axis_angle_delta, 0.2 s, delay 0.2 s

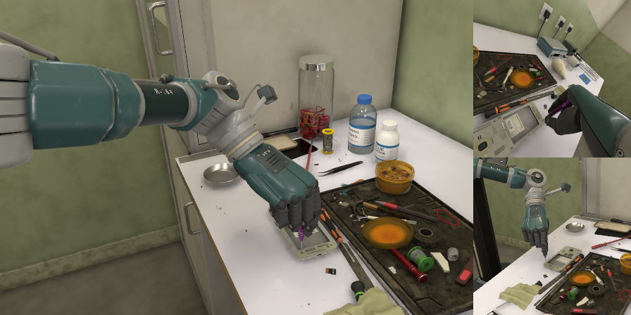R 614 -335 60, 13 -7 -99, 48 -87 12, 0, tips 16 40 124, 16 60 126, 7 45 65, -10 43 57, -21 41 52. Camera 398 -757 447, 26 83 -49, 94 -33 -8

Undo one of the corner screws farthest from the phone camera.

position: 0.0 0.0 -0.3; rotation: -0.92 -0.10 -0.37 0.1; thumb: 0.1 0.6 -0.2; index: 0.1 -0.6 -0.2; middle: 0.0 0.0 0.0; ring: 0.0 0.0 0.0; little: 0.0 0.0 -0.1
